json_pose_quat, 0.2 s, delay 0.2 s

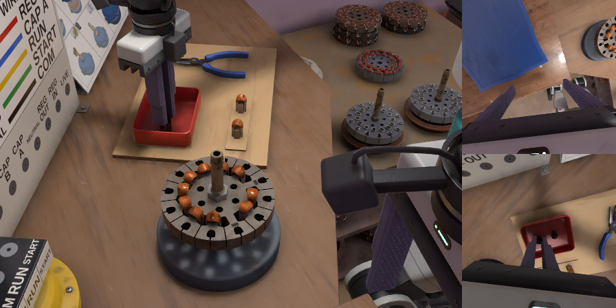R 559 -271 832, 0 0 -100, -65 -76 0, 14. L 405 285 1008, 0 0 -100, 0 -100 0, 128. Camera 584 450 1401, -14 -72 -68, -98 19 0
{"right": {"position": [0.559, -0.271, 0.832], "rotation": [0.001, -0.939, 0.343, 0.001], "gripper": 0.014}, "left": {"position": [0.405, 0.285, 1.008], "rotation": [0.000, -1.000, 0.000, -0.001], "gripper": 0.128}}

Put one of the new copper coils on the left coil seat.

{"right": {"position": [0.559, -0.271, 0.833], "rotation": [0.001, -0.939, 0.343, -0.001], "gripper": 0.029}}
